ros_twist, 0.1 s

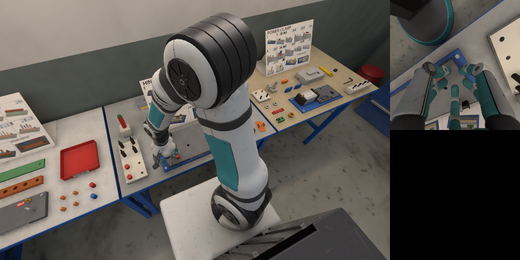R 386 140 85, 0 -1 -100, 100 6 0, 33, tips 0 -24 146, 23 -7 146, 14 20 147, -15 20 146, -24 -7 147. Base. Head -23 55. Camera 7 159 825, 52 -23 -82, -40 -92 0

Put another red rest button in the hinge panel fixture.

twist: {linear: {x: -0.006, y: 0.232, z: -0.015}, angular: {x: -0.01, y: 0.06, z: -0.03}}
gripper: {position: 0.033}
thumb: {thumb_x: 0.000, thumb_y: 0.000, thumb_z: 0.000}
index: {index_x: 0.000, index_y: 0.000, index_z: 0.000}
middle: {middle_x: 0.000, middle_y: 0.000, middle_z: 0.000}
ring: {ring_x: 0.000, ring_y: 0.000, ring_z: 0.000}
little: {little_x: 0.000, little_y: 0.000, little_z: 0.000}
cmd_vel: {linear: {x: 0.000, y: 0.000}, angular: {z: 0.00}}
head: {pan: 0.00, tilt: 0.00}
